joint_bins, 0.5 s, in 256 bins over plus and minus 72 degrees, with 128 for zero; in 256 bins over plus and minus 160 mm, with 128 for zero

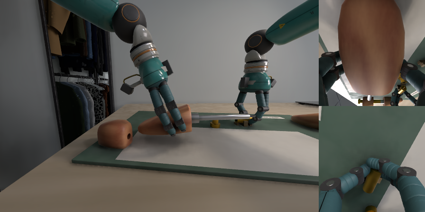R joints 132 74 -113 88 -69 69 19, 576 -301 32, 0 1 -100, -97 -26 0, 2, tips 0 -10 145, 12 -1 143, -12 19 147. L joints 139 52 -108 109 -62 40 65, 462 -38 59, -3 -43 -90, 99 -10 2, 74, tips 0 47 145, 12 -45 146, -12 -43 146. Torso joints 345. Base. Head 0 10. Camera 183 0 143, 98 0 -18, 0 -100 0

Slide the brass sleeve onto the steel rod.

131 129 130 128 129 133 127 0 128 128 128 128 128 127 128 128 128 128 128 128 128 128 128 128 121 128 128 128 128 128 128 128 128 128 128 128 128 128 128 128
